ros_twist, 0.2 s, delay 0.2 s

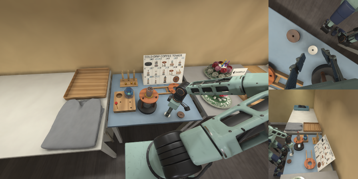R 334 -173 67, 2 1 -100, -74 67 0, 69. Base. Camera -3 129 762, 64 -5 -76, -8 -100 0

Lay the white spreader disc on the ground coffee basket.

twist: {linear: {x: 0.001, y: 0.000, z: -0.005}, angular: {x: 0.00, y: 0.00, z: 0.00}}
gripper: {position: 0.069}
cmd_vel: {linear: {x: 0.000, y: 0.000}, angular: {z: 0.00}}
